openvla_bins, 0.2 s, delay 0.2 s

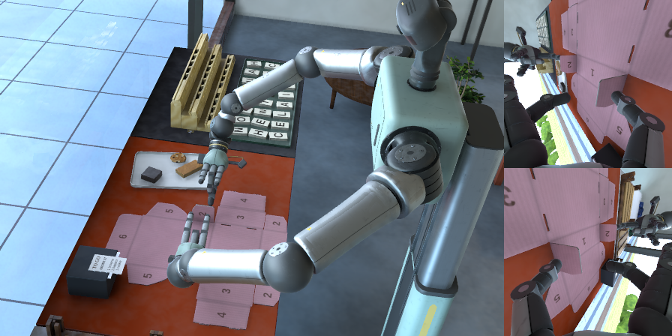R -129 86 1925, -14 93 -33, 1 -33 -94, 67, tips 0 -51 145, 23 103 129, 0 34 133, -23 103 129. L -157 233 1727, 3 -6 100, -13 99 7, 61, tips 0 46 144, 23 -103 129, 0 -33 132, -23 -103 129. Base. Camera 1344, 8 -79 -60

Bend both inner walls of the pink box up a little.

150 123 152 162 133 126 104 128 130 125 128 128 128 128 128 128 128 128 128 144 152 112 94 125 129 104 128 125 124 128 128 128 128 128 128 128 128 128 128 128 128
